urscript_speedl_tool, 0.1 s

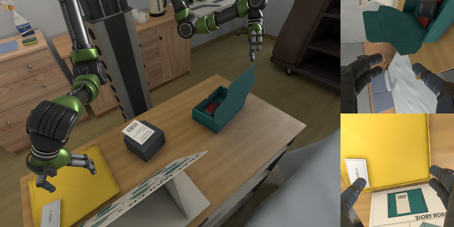R -341 495 226, 1 100 1, 87 -1 49, 104, tips 0 -61 145, 12 59 147, -12 60 147. L 335 395 717, -20 38 -90, 15 92 36, 48, tips 0 33 146, 12 -32 147, -12 -32 146. Base. Camera 1430, -6 72 69, 100 8 0

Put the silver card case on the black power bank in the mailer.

speedl(in_tool([-0.028, -0.206, 0.061, -0.02, -0.03, 0.22]), a=5) # right
rq_move(45) # right
set_thumb([0.000, 0.000, 0.000]) # right
set_index([0.000, 0.000, 0.000]) # right
set_middle([0.000, 0.000, 0.000]) # right
speedl(in_tool([0.002, -0.002, 0.003, 0.00, 0.00, 0.00]), a=5) # left
rq_move(158) # left
set_thumb([0.000, 0.000, 0.000]) # left
set_index([0.000, 0.000, 0.000]) # left
set_middle([0.000, 0.000, 0.000]) # left
set_base([0.000, 0.000, 0.00])
